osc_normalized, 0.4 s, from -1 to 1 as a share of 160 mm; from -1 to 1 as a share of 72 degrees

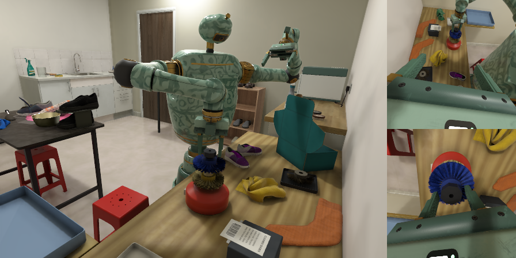R 455 -247 207, 0 0 -100, 66 75 0, 58. L 313 201 505, 30 -74 -60, -94 -32 -8, 110. Base. Camera 1029 -669 527, -81 49 -32, 51 86 3

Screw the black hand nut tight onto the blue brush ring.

[0.003, -0.001, -0.003, 0.000, 0.004, 0.467, 0.29, 0.000, 0.000, 0.000, 0.000, 0.000, 0.000, -1.00, 0.000, 0.000, 0.000]
